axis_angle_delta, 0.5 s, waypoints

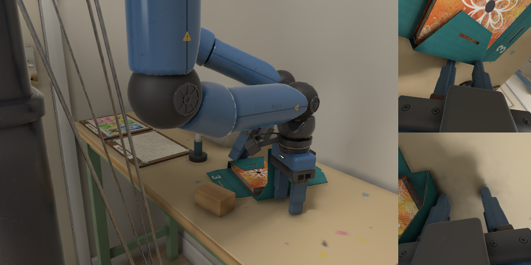R 371 -192 16, 1 0 -100, -31 -95 0, 50. L 419 24 30, -49 15 -86, -87 -17 47, 28. Base. Camera -168 -605 410, 55 76 -34, 81 -59 0

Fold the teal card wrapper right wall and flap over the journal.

right position: 0.2 0.5 -0.1
left position: 0.0 0.1 -0.8; rotation: 0.30 -0.95 -0.12 1.1; gripper: 2.6
base: 0.0 0.0 0.0
